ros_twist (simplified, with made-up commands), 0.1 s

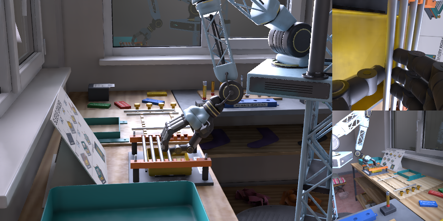R 365 498 84, 65 35 -68, 60 33 73, 6, tips 0 -15 175, 30 15 178, 0 15 178, -30 15 178. Base. Camera -197 1828 627, 38 -88 -28, -92 -40 0

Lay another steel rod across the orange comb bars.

twist: {linear: {x: 0.000, y: 0.000, z: 0.000}, angular: {x: 0.00, y: 0.00, z: 0.00}}
gripper: {position: 0.000}
thumb: {thumb_x: 0.000, thumb_y: -0.051, thumb_z: 0.020}
index: {index_x: 0.000, index_y: 0.030, index_z: 0.010}
middle: {middle_x: 0.000, middle_y: 0.026, middle_z: 0.010}
ring: {ring_x: 0.000, ring_y: 0.030, ring_z: 0.010}
cmd_vel: {linear: {x: 0.000, y: 0.000}, angular: {z: 0.00}}
